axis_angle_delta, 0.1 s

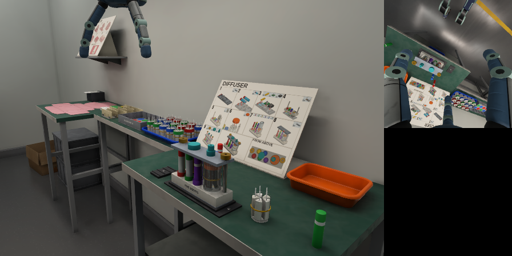R 333 80 371, 0 0 -100, 0 100 0, 142, tips 0 -82 147, 71 41 147, -71 41 147. Base. Camera 53 -460 360, 63 73 -25, 76 -65 0

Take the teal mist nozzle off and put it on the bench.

position: 0.4 0.0 -0.1; rotation: 0.10 1.00 0.02 0.2
base: 2.9 -0.2 0.0
